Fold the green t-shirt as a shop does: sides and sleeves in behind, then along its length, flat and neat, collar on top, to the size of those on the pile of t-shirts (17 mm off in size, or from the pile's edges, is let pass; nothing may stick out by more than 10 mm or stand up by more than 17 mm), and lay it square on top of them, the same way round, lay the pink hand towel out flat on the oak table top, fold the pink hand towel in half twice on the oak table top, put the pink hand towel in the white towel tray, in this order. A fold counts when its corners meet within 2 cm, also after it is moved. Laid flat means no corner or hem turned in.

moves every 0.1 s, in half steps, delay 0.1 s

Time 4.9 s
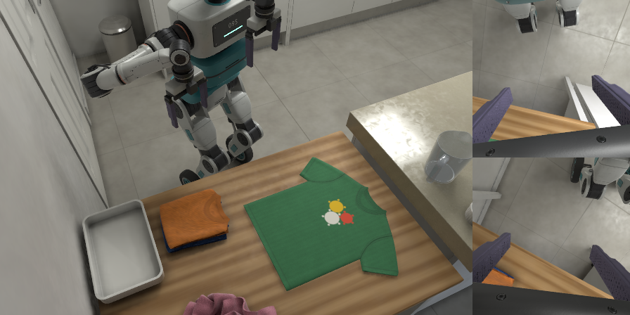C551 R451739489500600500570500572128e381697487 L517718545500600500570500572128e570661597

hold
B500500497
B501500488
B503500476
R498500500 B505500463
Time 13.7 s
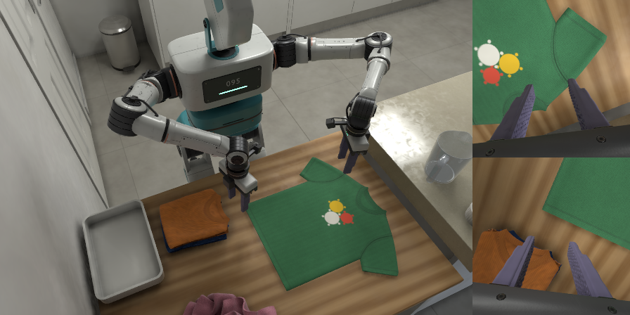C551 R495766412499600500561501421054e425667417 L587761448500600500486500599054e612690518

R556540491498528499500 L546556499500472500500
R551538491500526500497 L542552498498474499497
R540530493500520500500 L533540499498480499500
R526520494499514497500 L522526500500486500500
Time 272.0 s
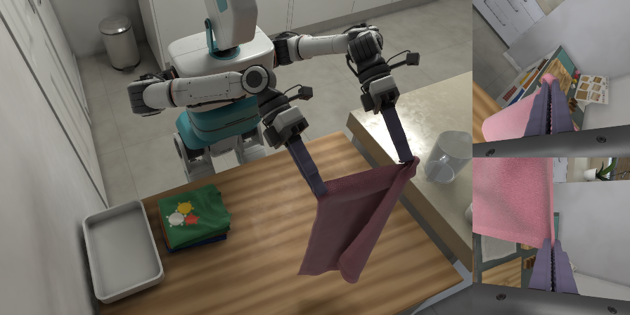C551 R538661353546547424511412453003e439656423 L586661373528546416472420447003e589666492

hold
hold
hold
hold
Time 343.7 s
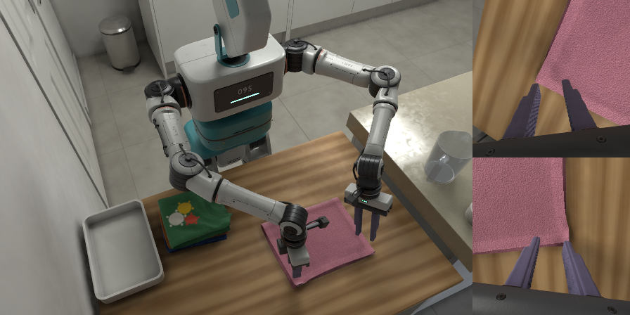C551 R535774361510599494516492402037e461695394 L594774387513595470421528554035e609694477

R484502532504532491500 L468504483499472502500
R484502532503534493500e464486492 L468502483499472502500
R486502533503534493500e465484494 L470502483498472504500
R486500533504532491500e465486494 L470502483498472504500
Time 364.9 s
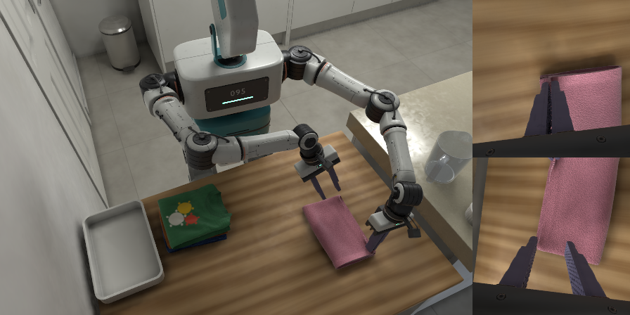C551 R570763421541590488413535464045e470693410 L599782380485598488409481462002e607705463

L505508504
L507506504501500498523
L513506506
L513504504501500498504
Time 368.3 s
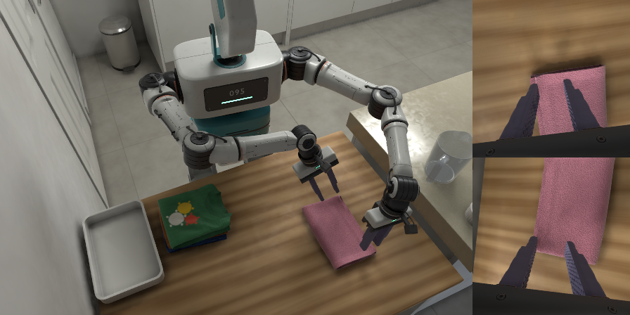C551 R569763419541590487413535466045e469693410 L595773378490599489408486463040e607700461

B500500485
B500500484
B500500484
B500500485
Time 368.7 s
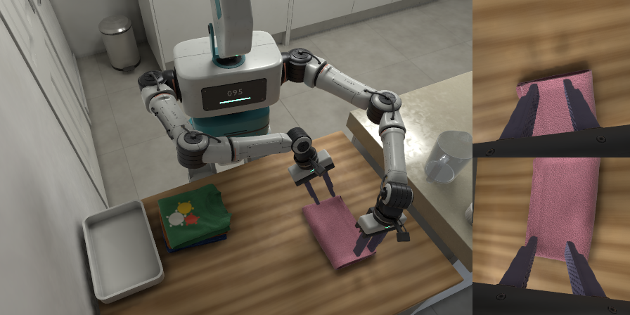C551 R564763415540590485411535471045e463693411 L588773372489599489406486468040e604700454

B500500486
B500500488
B500500491
B500500494
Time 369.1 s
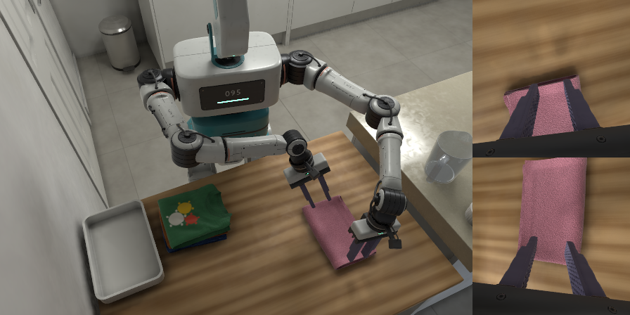C551 R561763412540590483410535474045e460693412 L583773369489599490405486471040e602700450

hold
hold
hold
hold
hold
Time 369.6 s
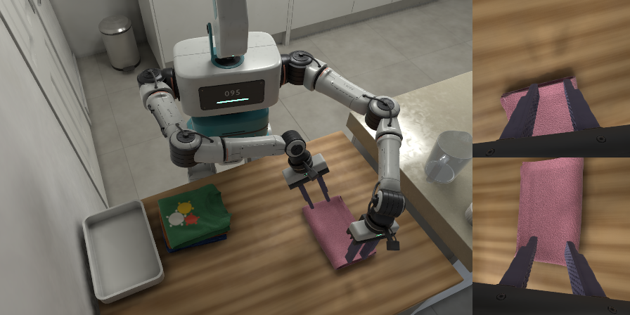C551 R560763411540590483410535474045e459693412 L583773368489599490405486472040e602700449

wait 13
R498502500500498498500 L496500499501500494500
R494504499503498496500 L490500500504498489503
R489508496505496493500 L482500501507498483500
R487510494508494491503 L480502501510496477500
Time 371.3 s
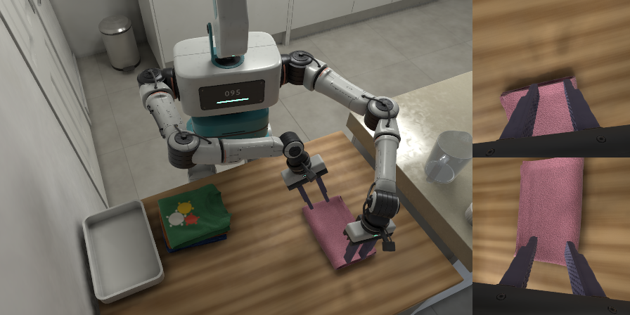C551 R559764411542590485411537474045e458694411 L581773368494599492405492471040e600699448

R485512493508494491500 L476502500511496471500
R485514495508494489500 L476502500511496469500
R485514495508494489500 L474500500511496469500
R483512493508494489500 L474500500511494469504
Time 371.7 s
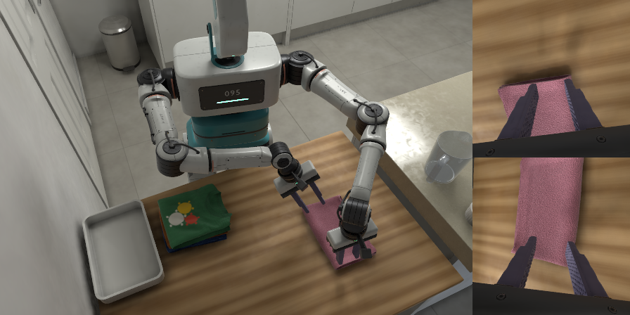C551 R556766410549587492415545472048e450698408 L576773368515599500406515468043e591697440

R485512495508492489500 L476502500511494469500
R485514495508492489500 L475502502511496469500
R485514495508492489500 L473502502511496469500
R485514495508494489503 L474502500511496469500
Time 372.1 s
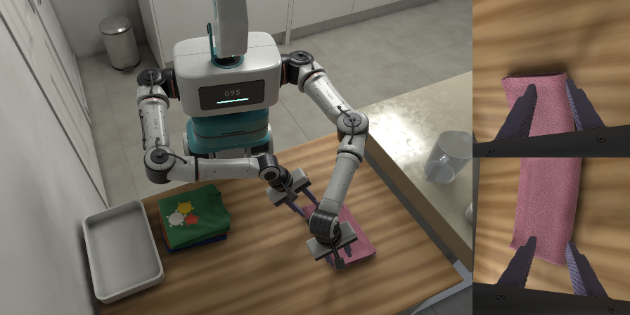C551 R553769409556583500421553470048e441704406 L570773368537592509414538467047e576697431

R485512493508494489500 L476502500511496469500
R485512493506494491500 L478502500511496473503
R489510496505496493500 L484500499508496479500
R494506499 L488500500504498487500
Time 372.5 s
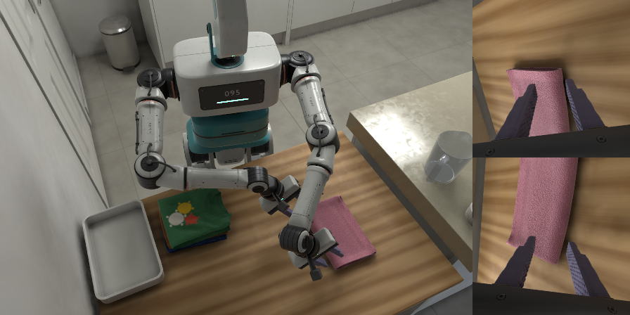C551 R549772408562578507427561470051e432711406 L565774368556581519426559469050e551703425

R498502500502498498500 L494500501501500492500
hold
R498500498500500500500
hold
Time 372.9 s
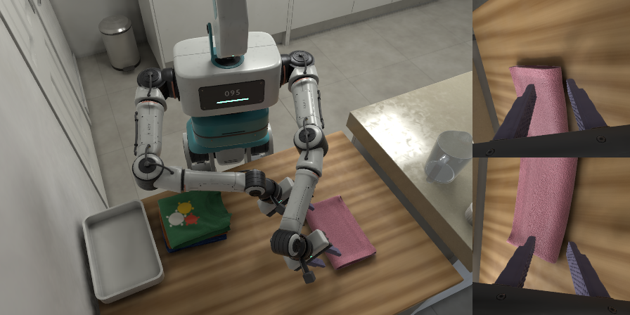C551 R549772408563577508428562470051e432712406 L564774369559578519428562469050e547705425

R500500500
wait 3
R502504502500500498500 L502502500500500498500
R504508503501500496500 L502506500501502496500
R504512503501500494500 L504510503501502494500
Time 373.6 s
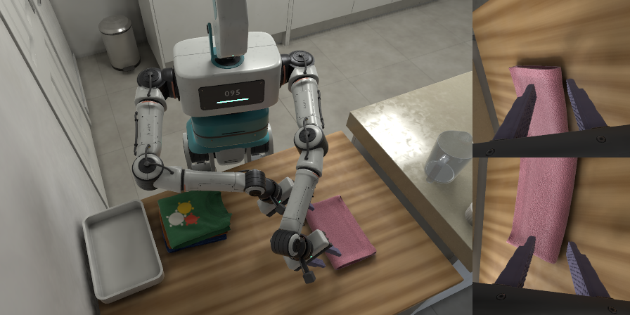C551 R549773408563577508428563470051e432712406 L564774369559578519428562469050e547705425

R505514505501502492500 L506512503501502492500
R507518507501502492500 L506514503502504490500
R507518507502502490500 L505514505502504490500
R507520505502500490500 L507516505500504490500
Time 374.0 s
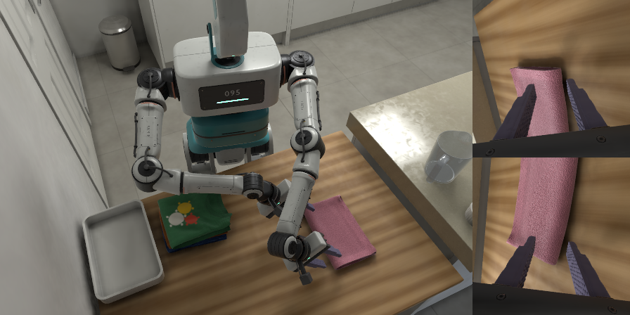C551 R550776409567574508431566471051e430716407 L565776369564574519431567471050e545707426

R509518506503500492500 L508516503499502492500
R513518506 L511516506
R515516507500500498497 L513516506500500498497
R515512507 L517512507500500500497
